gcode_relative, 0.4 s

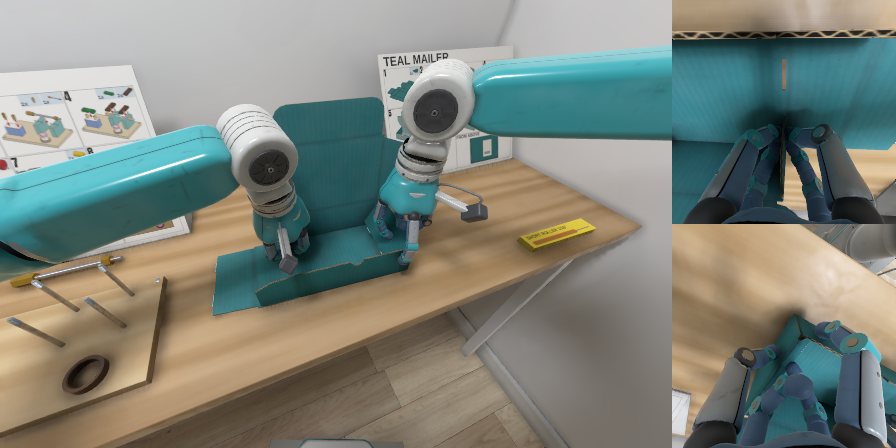R 448 -99 874, 5 3 -100, -4 100 3, 14, tips 0 -15 125, 51 0 123, 0 12 124, 17 0 79. L 444 87 843, 22 0 -98, -86 47 -19, 1, tips 0 8 120, 6 0 123, 0 -7 123, -9 0 123. Base. Head 1 43. Camera 159 1 1168, 73 1 -69, 1 -100 0

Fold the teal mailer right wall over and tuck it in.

T1 G91 G1 X0.0 Y0.0 Z0.0 A0.0 B0.0 C0.0 S0.0
T1 M100 (thumb) 0.0 -2.6 -0.8
T1 M100 (index) -1.6 0.0 -0.1
T2 G91 G1 X0.0 Y0.0 Z0.0 A0.0 B0.0 C0.0 S0.0
